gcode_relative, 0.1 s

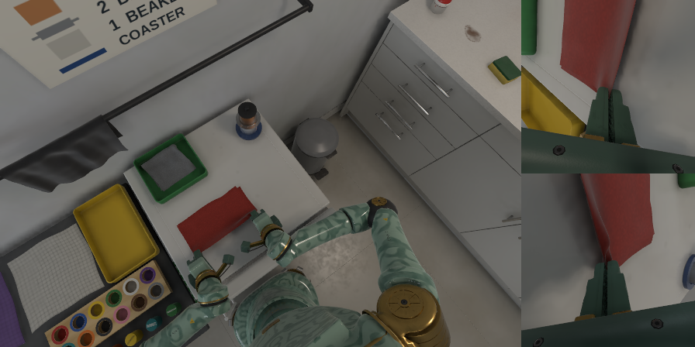R 436 -146 877, 68 -2 -74, 74 0 68, 2. L 436 76 876, 67 0 -74, -74 0 -67, 3. Base. Camera 307 -72 1795, 25 -18 -95, -58 -82 0

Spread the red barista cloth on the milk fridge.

T1 G91 G1 X0.8 Y-0.5 Z-0.5 A0.4 B-0.3 C-0.5 S13.0
T2 G91 G1 X-0.2 Y0.5 Z0.6 A0.0 B0.0 C0.0 S12.5
